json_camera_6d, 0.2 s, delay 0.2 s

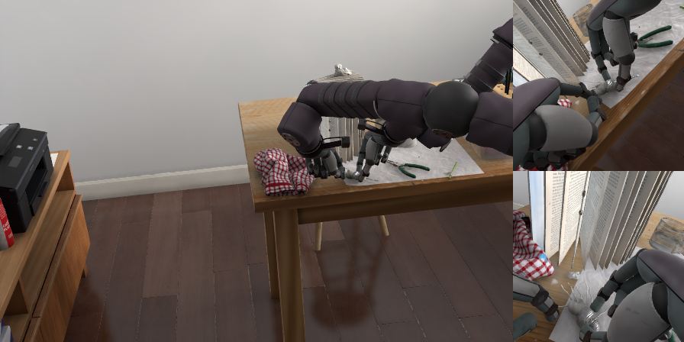R 261 5 1707, -29 83 48, -1 -50 87, 7, tips 15 25 139, 15 59 141, 7 35 80, -9 33 70, -22 32 63. L 181 46 1631, 21 88 43, -26 47 -84, 0, tips 34 -89 106, 30 -117 140, 6 -31 67, -9 -29 61, -21 -30 57. Camera 1524, -8 -90 -43
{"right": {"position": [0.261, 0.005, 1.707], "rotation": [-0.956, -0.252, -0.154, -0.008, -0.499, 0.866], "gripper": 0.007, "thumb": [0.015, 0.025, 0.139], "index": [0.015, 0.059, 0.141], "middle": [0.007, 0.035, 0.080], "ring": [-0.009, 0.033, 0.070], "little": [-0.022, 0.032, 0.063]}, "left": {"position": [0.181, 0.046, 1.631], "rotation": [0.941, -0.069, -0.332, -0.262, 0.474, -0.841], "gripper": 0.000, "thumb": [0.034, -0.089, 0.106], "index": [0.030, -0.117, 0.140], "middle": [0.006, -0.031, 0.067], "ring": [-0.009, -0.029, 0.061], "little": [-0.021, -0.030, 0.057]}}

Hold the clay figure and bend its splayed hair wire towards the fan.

{"right": {"position": [0.261, 0.008, 1.708], "rotation": [-0.956, -0.252, -0.154, -0.008, -0.499, 0.867], "gripper": 0.000, "thumb": [0.016, 0.039, 0.136], "index": [0.017, 0.045, 0.136], "middle": [0.007, 0.035, 0.073], "ring": [-0.009, 0.034, 0.063], "little": [-0.022, 0.033, 0.057]}, "left": {"position": [0.183, 0.054, 1.637], "rotation": [0.941, -0.067, -0.331, -0.261, 0.475, -0.840], "gripper": 0.000, "thumb": [0.034, -0.089, 0.106], "index": [0.030, -0.117, 0.140], "middle": [0.005, -0.032, 0.068], "ring": [-0.009, -0.029, 0.061], "little": [-0.021, -0.030, 0.057]}}
